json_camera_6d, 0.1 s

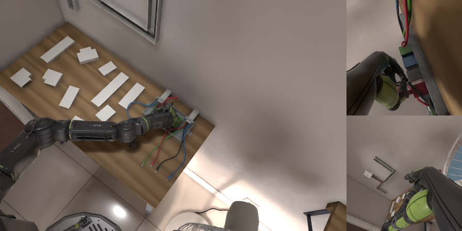R -38 341 569, -68 -69 25, 73 -58 37, 96, tips 15 -12 123, 21 106 124, 4 106 125, -13 107 122, -28 104 102. L -14 -30 1111, 29 -66 70, -95 -30 11, 0, tips 15 -40 107, 19 -55 109, 6 -45 63, -11 -43 56, -22 -42 51. Base. Camera 1043, 11 -41 -90
{"right": {"position": [-0.038, 0.341, 0.569], "rotation": [0.112, -0.429, -0.896, 0.727, -0.580, 0.368], "gripper": 0.096, "thumb": [0.015, -0.012, 0.123], "index": [0.021, 0.106, 0.124], "middle": [0.004, 0.106, 0.125], "ring": [-0.013, 0.107, 0.122], "little": [-0.028, 0.104, 0.102]}, "left": {"position": [-0.014, -0.030, 1.111], "rotation": [-0.138, 0.692, 0.708, -0.948, -0.300, 0.108], "gripper": 0.000, "thumb": [0.015, -0.040, 0.107], "index": [0.019, -0.055, 0.109], "middle": [0.006, -0.045, 0.063], "ring": [-0.011, -0.043, 0.056], "little": [-0.022, -0.042, 0.051]}, "base": [0.000, 0.000, 0.000]}

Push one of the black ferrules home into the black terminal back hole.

{"right": {"position": [-0.037, 0.340, 0.570], "rotation": [0.111, -0.429, -0.896, 0.727, -0.580, 0.368], "gripper": 0.096, "thumb": [0.015, -0.012, 0.123], "index": [0.021, 0.106, 0.124], "middle": [0.004, 0.106, 0.125], "ring": [-0.013, 0.107, 0.122], "little": [-0.028, 0.104, 0.102]}, "left": {"position": [-0.015, -0.027, 1.113], "rotation": [-0.151, 0.698, 0.700, -0.948, -0.304, 0.099], "gripper": 0.000, "thumb": [0.018, -0.036, 0.106], "index": [0.019, -0.057, 0.106], "middle": [0.006, -0.044, 0.072], "ring": [-0.010, -0.041, 0.061], "little": [-0.021, -0.040, 0.057]}, "base": [0.000, 0.000, 0.000]}
